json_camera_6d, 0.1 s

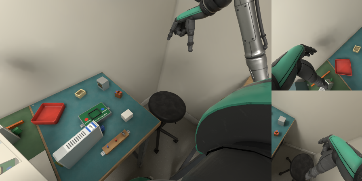R 175 -194 483, -3 70 71, -52 -62 59, 72, tips 15 -12 123, 16 105 124, 6 44 75, -10 40 67, -21 39 59. L -431 -78 327, -3 70 71, 52 62 -59, 96, tips 15 12 123, 21 -106 124, 4 -106 125, -13 -107 122, -28 -104 102. Base. Camera 525, 3 -70 -71
{"right": {"position": [0.175, -0.194, 0.483], "rotation": [-0.853, 0.354, -0.383, -0.520, -0.620, 0.588], "gripper": 0.072, "thumb": [0.015, -0.012, 0.123], "index": [0.016, 0.105, 0.124], "middle": [0.006, 0.044, 0.075], "ring": [-0.010, 0.040, 0.067], "little": [-0.021, 0.039, 0.059]}, "left": {"position": [-0.431, -0.078, 0.327], "rotation": [0.853, -0.354, 0.383, 0.521, 0.619, -0.587], "gripper": 0.096, "thumb": [0.015, 0.012, 0.123], "index": [0.021, -0.106, 0.124], "middle": [0.004, -0.106, 0.125], "ring": [-0.013, -0.107, 0.122], "little": [-0.028, -0.104, 0.102]}, "base": [0.000, 0.000, 0.000]}

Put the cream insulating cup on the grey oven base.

{"right": {"position": [0.152, -0.186, 0.490], "rotation": [-0.839, 0.370, -0.398, -0.543, -0.610, 0.578], "gripper": 0.060, "thumb": [0.015, -0.002, 0.124], "index": [0.016, 0.095, 0.125], "middle": [0.006, 0.044, 0.075], "ring": [-0.010, 0.040, 0.066], "little": [-0.022, 0.039, 0.060]}, "left": {"position": [-0.432, -0.078, 0.326], "rotation": [0.854, -0.354, 0.382, 0.520, 0.620, -0.588], "gripper": 0.096, "thumb": [0.015, 0.012, 0.123], "index": [0.021, -0.106, 0.124], "middle": [0.004, -0.106, 0.125], "ring": [-0.013, -0.107, 0.122], "little": [-0.028, -0.104, 0.102]}, "base": [0.000, 0.000, 0.000]}
